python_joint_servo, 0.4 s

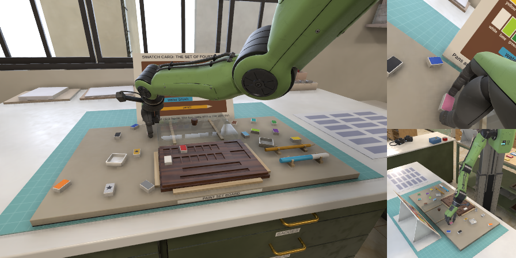R joints 20 32 57 -55 55, 526 -531 39, 3 -2 -100, 51 -86 3, 16, tips 15 25 124, 15 68 125, 6 43 74, -10 40 66. Torso joints 885. Camera 213 -9 337, 26 -86 -44, -96 -29 1
arm.servo_j([0.341, 0.562, 1.002, -0.952, 0.957])
arm.gripper.move(0.016)
arm.move_thumb(0.015, 0.025, 0.124)
arm.move_index(0.015, 0.068, 0.125)
arm.move_middle(0.006, 0.043, 0.074)
arm.move_ring(-0.010, 0.040, 0.066)
torso.move(0.885)

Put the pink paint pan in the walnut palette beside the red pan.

arm.servo_j([0.330, 0.575, 1.083, -1.043, 0.944])
arm.gripper.move(0.000)
arm.move_thumb(0.016, 0.039, 0.121)
arm.move_index(0.017, 0.055, 0.122)
arm.move_middle(0.006, 0.043, 0.069)
arm.move_ring(-0.010, 0.040, 0.061)
